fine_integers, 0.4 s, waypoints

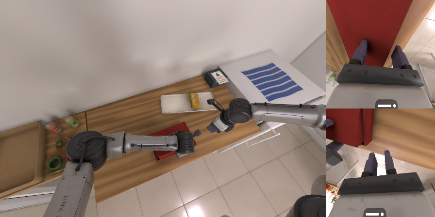R 337 -339 170, 8 25 -96, 35 -91 -21, 22. L 334 -148 103, 17 0 -98, -98 1 -17, 63. Base. Camera 221 -25 763, 45 -19 -87, -38 -92 0
33704,-33870,16973,-28562,-4956,-1791,2174,33358,-14783,10294,-21204,21406,-1849,6296,0,0,0

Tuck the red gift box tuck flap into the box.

37379,-38742,17977,-28493,-8284,-4896,2400,32394,-14700,8837,-21938,22149,-356,7278,-4,-1,0
